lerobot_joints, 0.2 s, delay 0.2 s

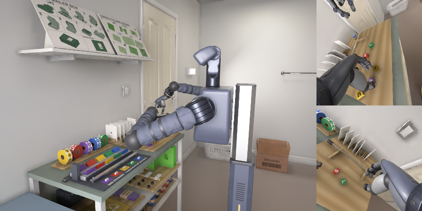R joints 88 79 -75 125 -109 75 -133, 479 -326 191, 0 0 -100, 100 -1 0, 24, tips 15 28 125, 24 66 126, 6 67 126, -10 40 66, -21 39 59. L joints 62 14 -73 106 51 -72 24, 441 -111 54, 0 1 -100, -49 87 1, 41, tips 15 -19 125, 24 -75 125, 6 -75 125, -9 -40 66, -21 -39 59. Torso joints 681. Base. Camera -113 1124 492, 38 -91 -16, -92 -38 0
{"right_j1.pos": 87.8, "right_j2.pos": 79.2, "right_j3.pos": -74.5, "right_j4.pos": 124.9, "right_j5.pos": -109.4, "right_j6.pos": 75.3, "right_j7.pos": -132.5, "right_grip.pos": 25, "right_thumb_x.pos": 14.6, "right_thumb_y.pos": 27.7, "right_thumb_z.pos": 124.9, "right_index_x.pos": 23.7, "right_index_y.pos": 65.9, "right_index_z.pos": 125.7, "right_middle_x.pos": 5.9, "right_middle_y.pos": 66.7, "right_middle_z.pos": 125.6, "right_ring_x.pos": -10.3, "right_ring_y.pos": 40.3, "right_ring_z.pos": 65.9, "right_little_x.pos": -21.3, "right_little_y.pos": 39.2, "right_little_z.pos": 59.4, "left_j1.pos": 62.1, "left_j2.pos": 13.7, "left_j3.pos": -73.3, "left_j4.pos": 106.3, "left_j5.pos": 50.8, "left_j6.pos": -72.2, "left_j7.pos": 24.5, "left_grip.pos": 43, "left_thumb_x.pos": 14.7, "left_thumb_y.pos": -18.8, "left_thumb_z.pos": 124.7, "left_index_x.pos": 24.0, "left_index_y.pos": -74.8, "left_index_z.pos": 125.4, "left_middle_x.pos": 6.1, "left_middle_y.pos": -75.2, "left_middle_z.pos": 125.3, "left_ring_x.pos": -9.5, "left_ring_y.pos": -39.8, "left_ring_z.pos": 65.6, "left_little_x.pos": -20.9, "left_little_y.pos": -38.6, "left_little_z.pos": 59.3, "t1.pos": 681.0, "forward.pos": 0.0, "left.pos": 0.0, "turn_left.pos": 0.0}

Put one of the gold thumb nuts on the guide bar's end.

{"right_j1.pos": 87.7, "right_j2.pos": 79.9, "right_j3.pos": -74.4, "right_j4.pos": 124.6, "right_j5.pos": -109.0, "right_j6.pos": 75.2, "right_j7.pos": -133.3, "right_grip.pos": 25, "right_thumb_x.pos": 14.7, "right_thumb_y.pos": 27.5, "right_thumb_z.pos": 125.0, "right_index_x.pos": 23.7, "right_index_y.pos": 66.1, "right_index_z.pos": 125.6, "right_middle_x.pos": 5.9, "right_middle_y.pos": 66.1, "right_middle_z.pos": 125.7, "right_ring_x.pos": -10.4, "right_ring_y.pos": 40.3, "right_ring_z.pos": 65.6, "right_little_x.pos": -21.0, "right_little_y.pos": 39.2, "right_little_z.pos": 59.5, "left_j1.pos": 62.6, "left_j2.pos": 9.5, "left_j3.pos": -73.9, "left_j4.pos": 102.1, "left_j5.pos": 52.0, "left_j6.pos": -71.0, "left_j7.pos": 21.7, "left_grip.pos": 43, "left_thumb_x.pos": 14.8, "left_thumb_y.pos": -18.6, "left_thumb_z.pos": 124.7, "left_index_x.pos": 23.9, "left_index_y.pos": -74.8, "left_index_z.pos": 125.3, "left_middle_x.pos": 6.0, "left_middle_y.pos": -75.2, "left_middle_z.pos": 125.3, "left_ring_x.pos": -9.5, "left_ring_y.pos": -39.9, "left_ring_z.pos": 65.0, "left_little_x.pos": -20.7, "left_little_y.pos": -38.6, "left_little_z.pos": 59.4, "t1.pos": 681.0, "forward.pos": -0.2, "left.pos": 0.0, "turn_left.pos": 0.0}
